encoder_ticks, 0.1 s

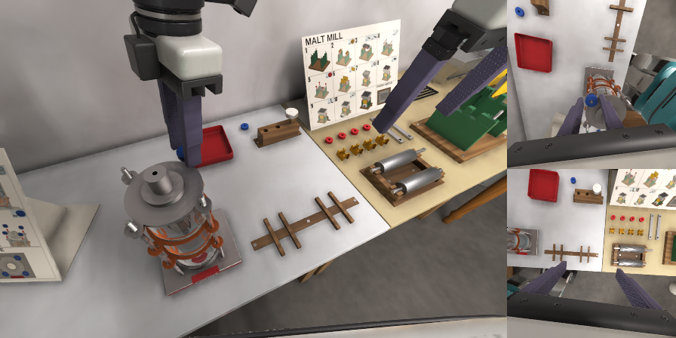R joints 124 62 -93 112 110 -102 37, 403 -280 318, 13 4 -99, 26 -96 0, 120. L joints 124 19 -105 96 125 -95 15, 390 86 278, -10 14 -98, -82 -58 0, 39. Torso joints 379. Base. Head -4 51. Camera 146 -5 522, 63 -4 -78, -7 -100 0
3454,2754,986,3321,3303,890,2467,120,3464,2269,851,3135,3467,970,2224,39,379,0,0,2048,2002,2628

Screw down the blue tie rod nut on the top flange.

3454,2754,986,3321,3303,890,2467,120,3464,2270,851,3135,3467,970,2224,44,379,0,0,2048,2002,2628
